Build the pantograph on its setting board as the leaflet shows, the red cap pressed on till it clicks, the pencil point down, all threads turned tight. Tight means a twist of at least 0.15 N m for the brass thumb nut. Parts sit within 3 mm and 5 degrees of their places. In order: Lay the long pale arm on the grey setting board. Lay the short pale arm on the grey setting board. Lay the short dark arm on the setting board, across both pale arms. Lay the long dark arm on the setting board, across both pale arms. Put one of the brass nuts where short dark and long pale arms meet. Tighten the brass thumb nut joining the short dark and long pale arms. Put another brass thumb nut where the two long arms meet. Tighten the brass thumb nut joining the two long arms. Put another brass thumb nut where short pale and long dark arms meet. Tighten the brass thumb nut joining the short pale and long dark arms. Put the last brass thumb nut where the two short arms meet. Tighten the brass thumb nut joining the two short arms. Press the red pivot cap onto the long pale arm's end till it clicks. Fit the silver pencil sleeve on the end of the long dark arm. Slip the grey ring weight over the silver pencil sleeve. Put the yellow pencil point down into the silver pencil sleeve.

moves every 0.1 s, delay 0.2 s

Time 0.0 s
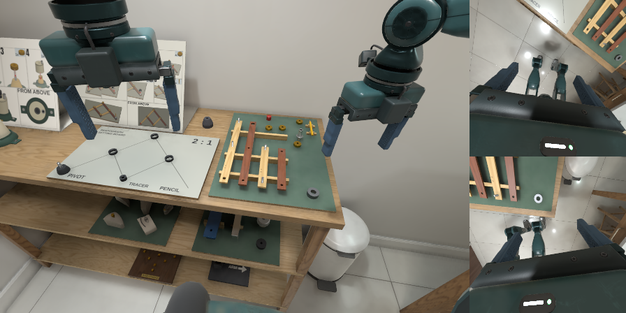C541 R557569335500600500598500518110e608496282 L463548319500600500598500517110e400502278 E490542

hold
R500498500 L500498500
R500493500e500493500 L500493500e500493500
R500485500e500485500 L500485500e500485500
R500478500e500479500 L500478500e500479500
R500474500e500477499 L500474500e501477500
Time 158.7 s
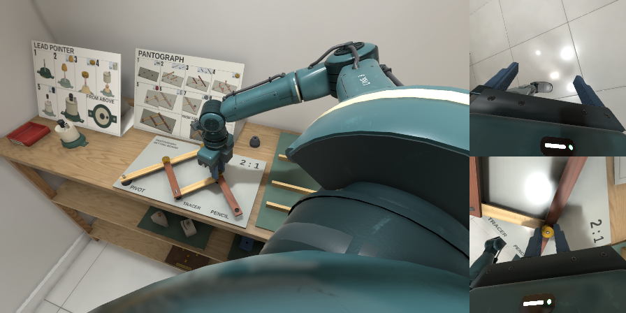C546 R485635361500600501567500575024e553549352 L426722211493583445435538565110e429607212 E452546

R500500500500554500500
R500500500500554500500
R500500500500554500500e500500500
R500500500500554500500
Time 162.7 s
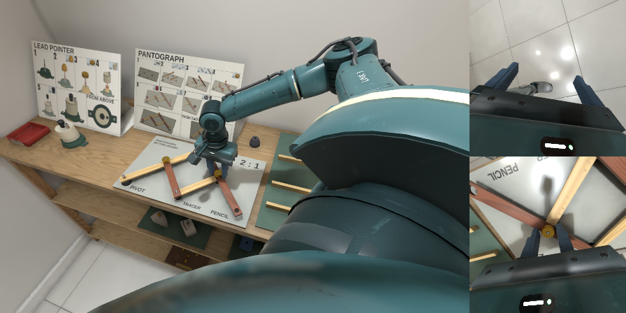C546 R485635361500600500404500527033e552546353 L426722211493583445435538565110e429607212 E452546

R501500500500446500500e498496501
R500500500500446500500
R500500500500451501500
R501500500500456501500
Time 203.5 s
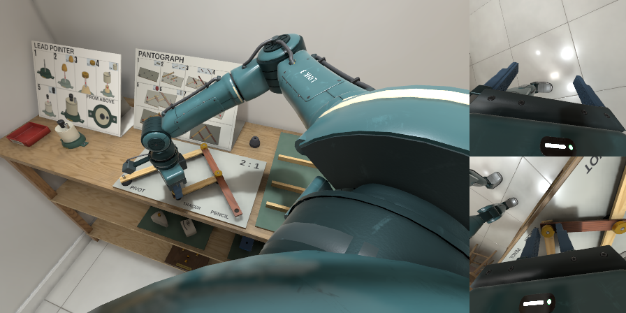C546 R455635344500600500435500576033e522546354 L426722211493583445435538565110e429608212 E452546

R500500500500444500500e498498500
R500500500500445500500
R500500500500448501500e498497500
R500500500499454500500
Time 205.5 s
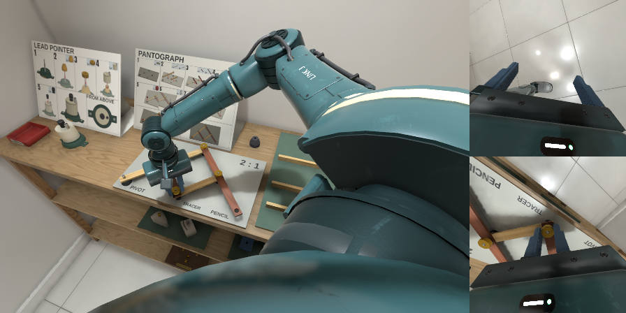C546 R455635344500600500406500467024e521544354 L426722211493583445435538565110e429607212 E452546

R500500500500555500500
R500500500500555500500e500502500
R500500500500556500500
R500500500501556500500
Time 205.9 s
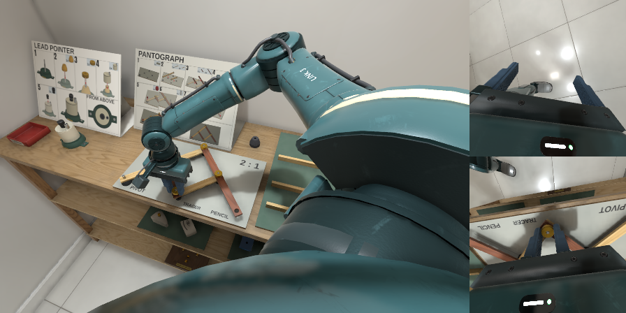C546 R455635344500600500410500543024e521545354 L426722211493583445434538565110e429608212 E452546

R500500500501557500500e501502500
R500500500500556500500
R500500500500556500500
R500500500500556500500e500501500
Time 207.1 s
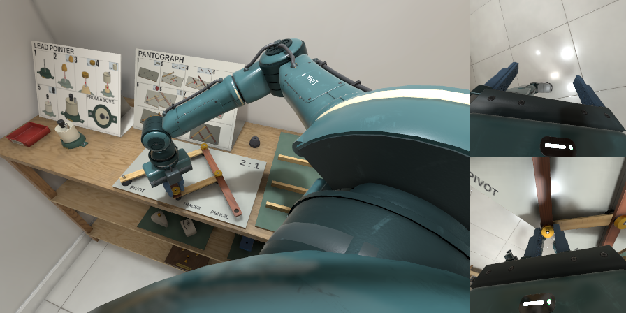C546 R455636345500600500588500547024e523548354 L426722211493583445434538565110e429608212 E452546

R500500500500502500500
hold
hold
R500500500500508500500
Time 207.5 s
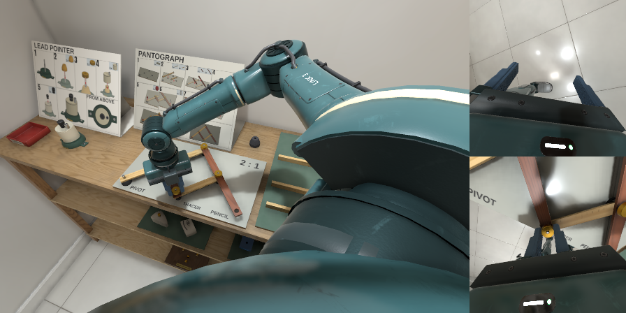C546 R455635344500600500592500540023e523548354 L426722211493583445435538565110e429608212 E452546

R500500500500518500500
R500500500500528500500
R500500500500535500500e500500500
R500500500500538500500
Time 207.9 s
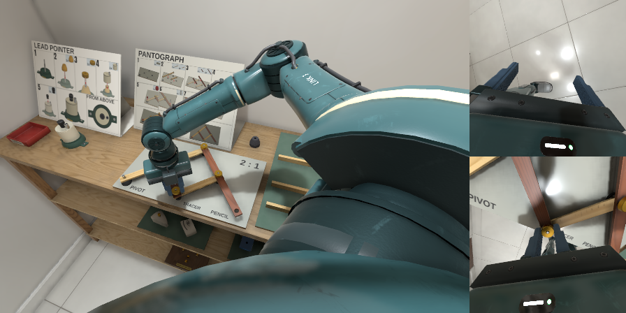C546 R455635344500600500597500526024e523549354 L426722211493583445435538565110e429608212 E452546

R500500500501536500500
R500500500500529500500
R500500500500521500500
R500500500500511500500
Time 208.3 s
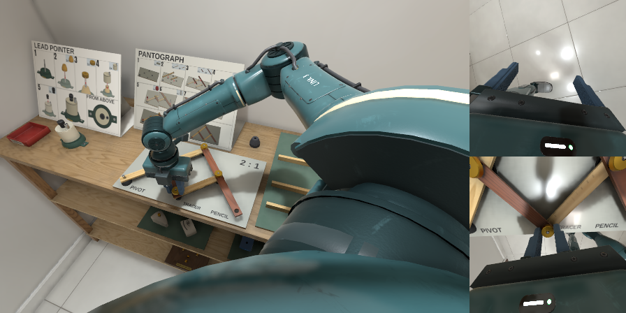C546 R455635344500600500597500477024e524549354 L426722211493583445434538565110e429608212 E452546

hold
R500500500500501500500
hold
R500500500500501500511
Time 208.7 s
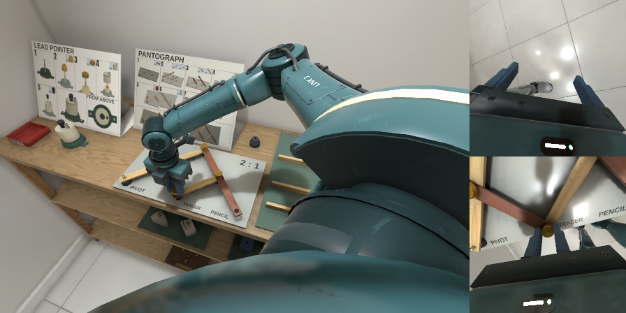C546 R455635344500600500593500464024e524549354 L426722211493583445435538565110e429608212 E452546

hold
hold
hold
hold
hold
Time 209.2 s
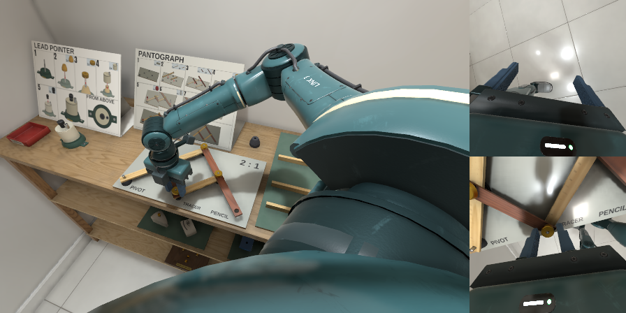C546 R455636344500600500593500463035e524549354 L426722211493583445435538565110e429608212 E452546

R500498500
R501490500
R501479501
R503470502
R507467503501500499500e511481503
R520471510503501498500
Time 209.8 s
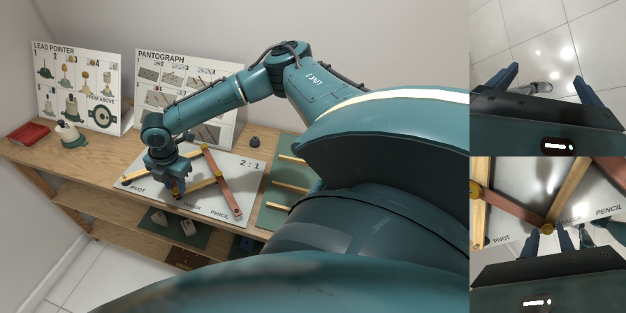C546 R455630345500600500593500463035e526546355 L426722211493583445435538565110e429608212 E452546

R535479518505502497500
R550486526506503497500
R557491529507503497500
R560494529507504497500
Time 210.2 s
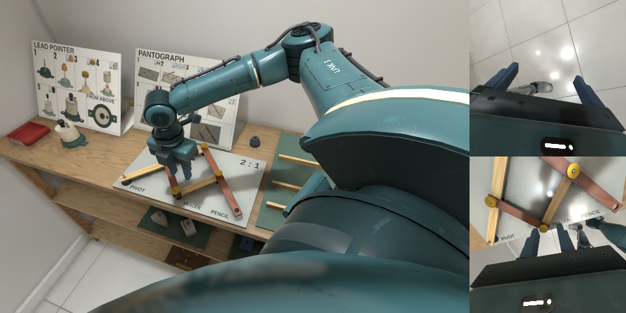C546 R466618350502600506592500461035e540540355 L426722211493583445435538565110e428607211 E452546

R560497529507504496500e551495487
R561499529507504496500
R560501528507504496500
R561503528506504496500
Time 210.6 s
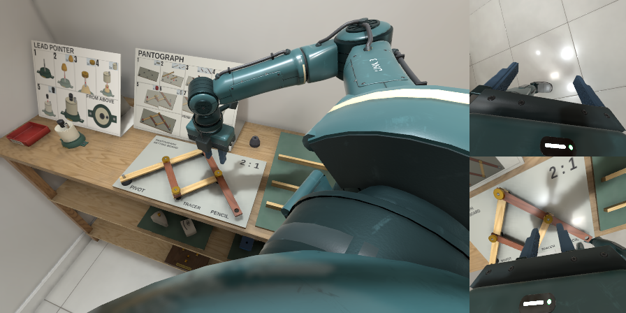C546 R491616363507599516590501456035e561539350 L426722211493583445435538565110e429607212 E452546

R561504529506504496500
R560505529507505496500
R560507528507505496500
R560508528507505496500
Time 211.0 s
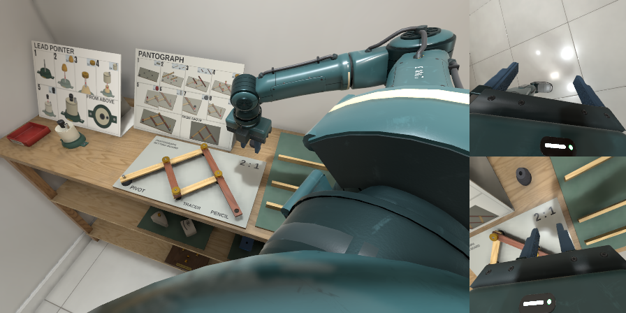C546 R516617376513596524587500451035e579540340 L426722211493583445435538565110e429608212 E452546

R562510529507506495500e522501479
R561511528507506495500e517502481
R560512529507506495500e514502485
R560514529507507495500
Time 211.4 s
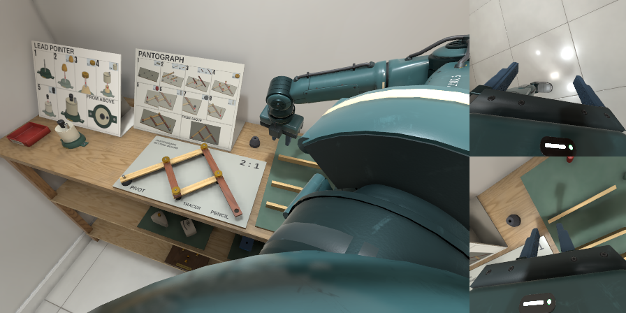C546 R541621388521592532583500444035e589540332 L426722212493583445435538565110e429607212 E452546

R558517528507507494500
R551519526508507494500
R540520523507507494500
R525520516505505496500
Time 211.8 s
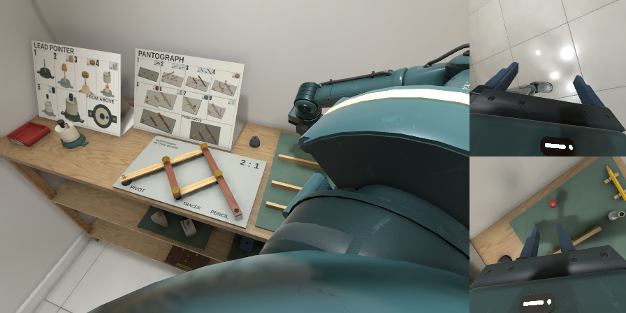C546 R566627400532587538577500437035e590540330 L426722211493583445435538565110e429607212 E452546

R510518508503503498500
R501511502
hold
hold
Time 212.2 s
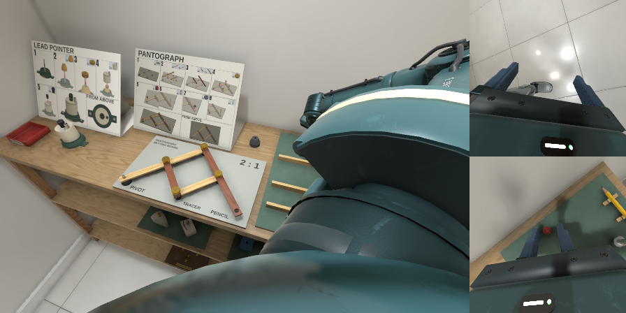C546 R575635405538583541573500432035e586541335 L426722211493583445435538565110e429607211 E452546

R500500500
R500501501
R501505504500500499500
R501510507
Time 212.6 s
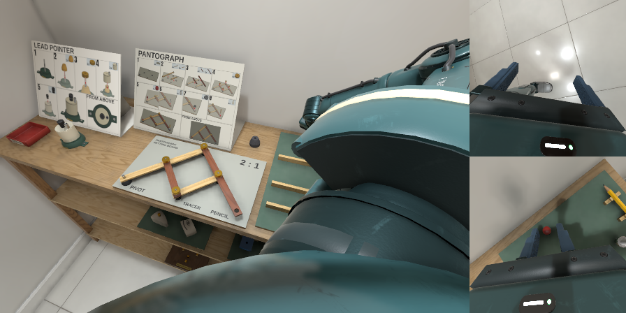C546 R575635405538583542573500432035e586541335 L426722211493583445435538565110e429607211 E452546

R500514506
R500514502
R500509500
hold
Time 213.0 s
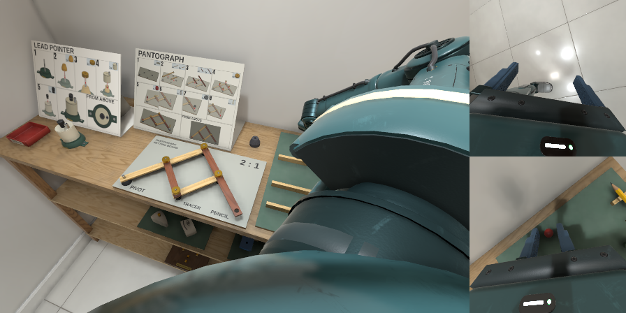C546 R575641407539582541573500432035e581542339 L426722211493583445435538565110e429607211 E452546

hold
R500500500500500500465
hold
hold
hold
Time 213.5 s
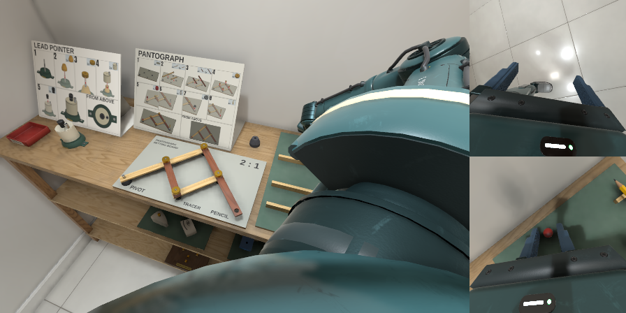C546 R575641407539582541573500432029e581542339 L426722211493583445435538565110e429607212 E452546

hold
hold
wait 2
R498490499
R496480498500499500500
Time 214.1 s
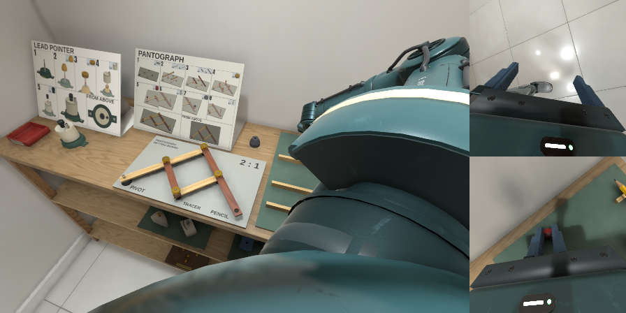C546 R575641407539582541573500432017e581542339 L426722211493583445435538565110e429607212 E452546

R494471497
R492468496500498500500
R480471494500495500500
R468477491500491500500
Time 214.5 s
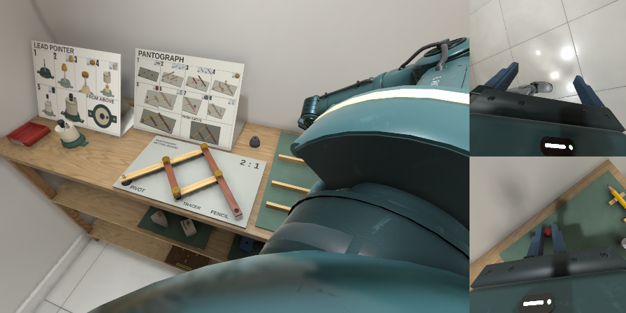C546 R573632406538582542574500433017e587540334 L426722211493583445435538565110e429607212 E452546

R452482488500488500500
R444486485500487500500
R437488484500485500500
R437490484500485500500
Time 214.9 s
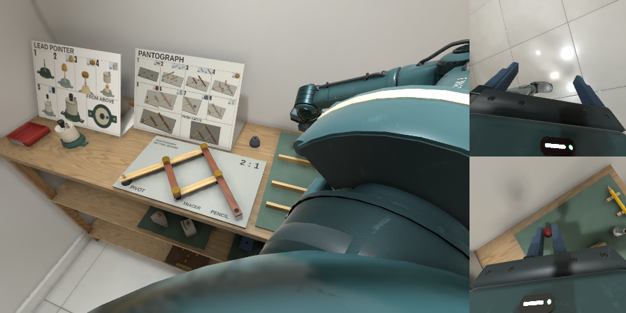C546 R558623402532582547582500443017e588539333 L426722211493583445435538565110e429607212 E452546

R436490484500485500500
R437492484500485500500
R436493484499485500500
R436494484499486500500
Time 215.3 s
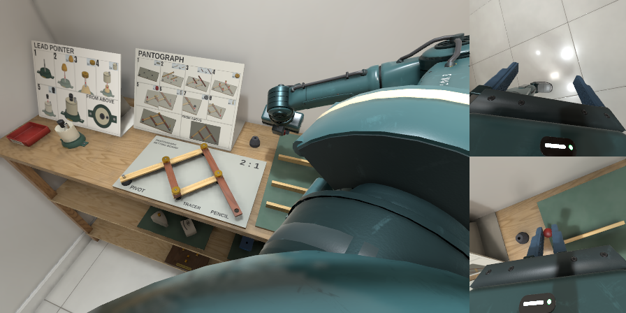C546 R532618395522582553592500462017e581540339 L426722211493583445435538565110e429607212 E452546

R435494484500486500500
R436496484500486500500e460501522
R436497484500486500500
R436497484500487500500
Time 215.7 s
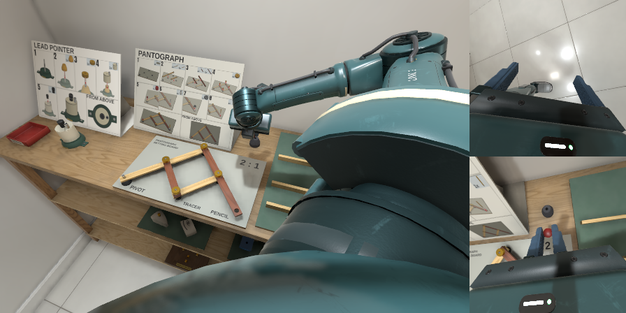C546 R505616388511582556598500482017e566542348 L426722211493583445435538565110e429607212 E452546

R436499483500487500500
R436499483500487500500
R437500483500487500500e449503508
R436500482500487501500e448501505
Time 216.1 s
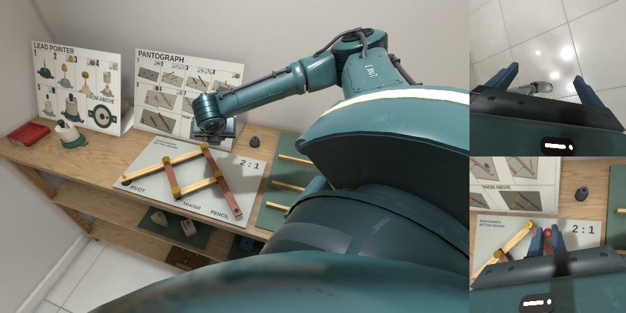C546 R479616381500582557600499501017e547544354 L426722211493583445435538565110e429607212 E452546

R435502483500488501500e447503501
R437504483500488500500e447506497
R436505482500488500500e446507493
R437506482500489501500e450506490
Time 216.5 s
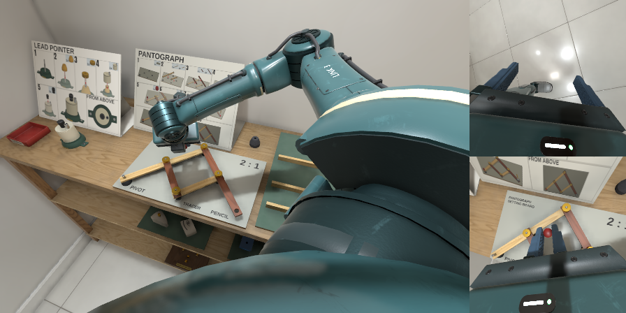C546 R452616373490582556598500518017e524545355 L426722211493583445434538565110e429608212 E452546

R437508482500489501500
R440511483500490500500
R448515484500491500500
R459519487500493501500
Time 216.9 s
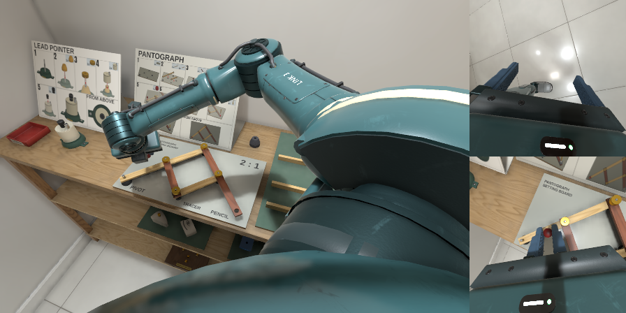C546 R426619365482583553594499533017e503549349 L426722212493583445435538565110e429607212 E452546

R476521494e478512486
R491519499500498501500
R500513501
hold
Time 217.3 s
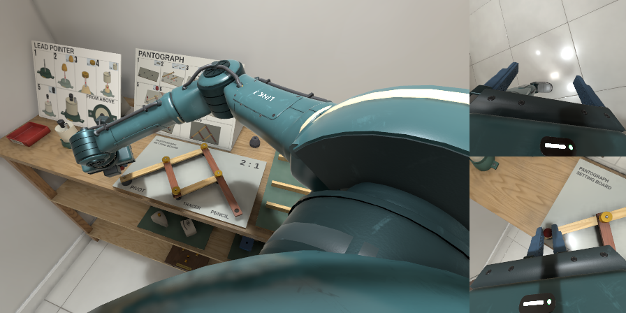C546 R411627360477583552591500540017e493554343 L426722211493583445435538565110e429607212 E452546

hold
hold
R499502499
R498505498
R498507498
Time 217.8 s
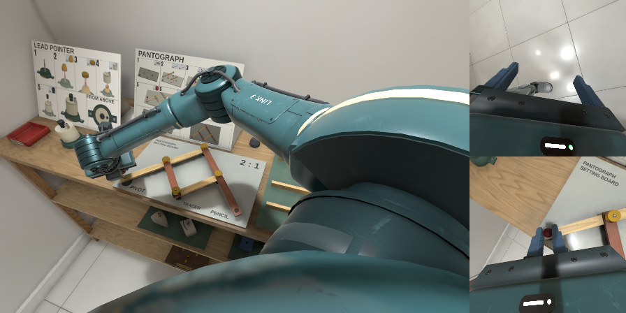C546 R411629360477583551591500541017e493555343 L426722211493583445435538565110e429607212 E452546

R499506499
R500504500
hold
hold
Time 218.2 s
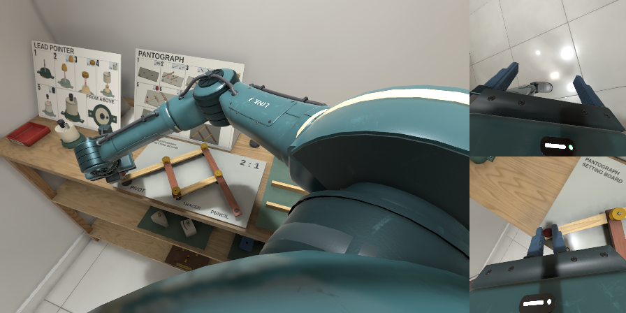C546 R411632360477583551591500541017e492556342 L426722211493583445435538565110e429607212 E452546

hold
R500503500
R499506500
R499509499
R500509500501500500500
